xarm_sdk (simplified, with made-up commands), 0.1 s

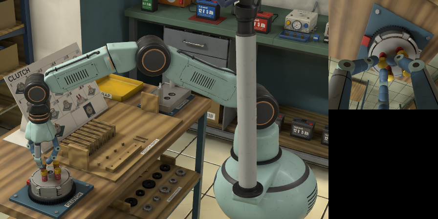R 518 398 115, 0 0 -100, -99 10 0, 19, tips 0 -18 146, 15 7 146, -16 10 146. Base. Camera -476 1502 1049, 41 -79 -46, -88 -47 3
arm.set_servo_cartesian([517.7, 397.9, 114.6, -179.8, 0.0, -95.7])
arm.set_gripper_position(115)
arm.move_thumb(0.0, -18.2, 145.6)
arm.move_index(14.6, 6.8, 145.6)
arm.move_middle(-15.6, 10.1, 145.6)
base.move(0.0, 0.0, 0.0)

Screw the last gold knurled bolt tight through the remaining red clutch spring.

arm.set_servo_cartesian([518.5, 398.5, 111.6, -179.8, 0.0, -68.2])
arm.set_gripper_position(110)
arm.move_thumb(0.0, -18.2, 146.6)
arm.move_index(15.6, 8.8, 146.6)
arm.move_middle(-13.6, 8.1, 146.6)
base.move(-0.1, 0.0, 0.0)
